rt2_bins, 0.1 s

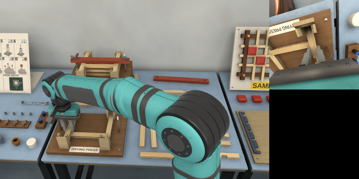R 515 446 45, 0 0 -100, 14 99 0, 19. Camera -200 213 802, 78 -5 -63, -8 -100 -2

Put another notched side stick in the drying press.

0 128 128 128 128 130 128 183
